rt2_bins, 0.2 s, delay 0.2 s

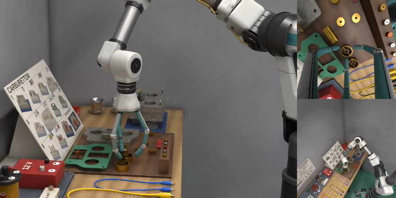R 433 -350 32, 0 0 -100, 7 100 0, 54, tips 0 -33 200, 29 16 200, -28 17 200. Base. Camera 1109 966 644, -48 -83 -28, -87 49 2

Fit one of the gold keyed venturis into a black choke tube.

0 128 128 127 128 128 128 201 128 131 128 126 126 128 131 126 128 128 128 128
